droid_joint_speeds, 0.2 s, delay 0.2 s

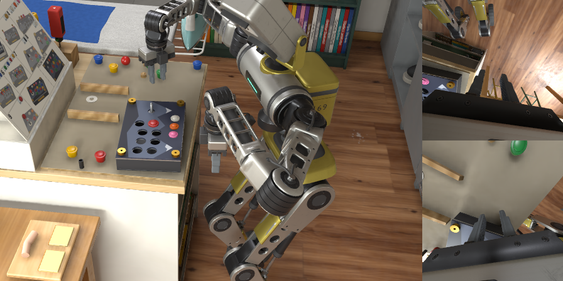R joints 101 83 -88 129 -81 98 119, 317 -320 968, 0 1 -100, -95 -30 -1, 30. L joints 103 56 -77 136 -67 101 -113, 279 179 1017, 0 0 -100, 29 96 0, 34. Torso joints 365. Base. Camera 677 1253 2071, -26 -72 -65, -95 31 4

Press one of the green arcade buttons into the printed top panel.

[0.17, 0.64, -0.28, -0.28, -0.22, 0.00, -0.94, 0.72, 0.01, -0.01, 0.01, -0.01, 0.02, 0.01, 0.00, 0.69, -0.005, 0.000, 0.000, 0.00]
